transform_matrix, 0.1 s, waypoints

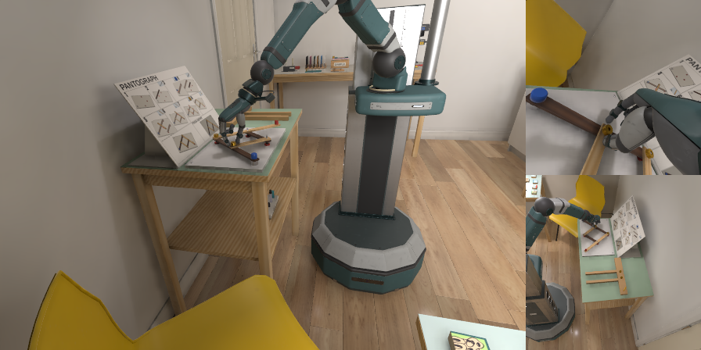R 456 -504 855, 3 -5 -100, 60 -80 6, 9, tips 9 29 124, 22 63 125, 6 44 71. Base. Camera 1284 -164 1174, -85 -25 -46, -25 97 -7
matrix: 0.798 0.601 0.035 0.456 0.602 -0.797 -0.050 -0.504 -0.003 0.061 -0.998 0.855; gripper: 0.009; thumb: 0.009 0.029 0.124; index: 0.022 0.063 0.125; middle: 0.006 0.044 0.071
base: 0.000 0.000 0.000

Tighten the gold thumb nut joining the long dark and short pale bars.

matrix: 0.799 0.601 0.028 0.456 0.601 -0.798 -0.047 -0.504 -0.006 0.055 -0.998 0.854; gripper: 0.000; thumb: 0.003 0.037 0.124; index: 0.028 0.057 0.125
base: 0.000 0.000 -0.001
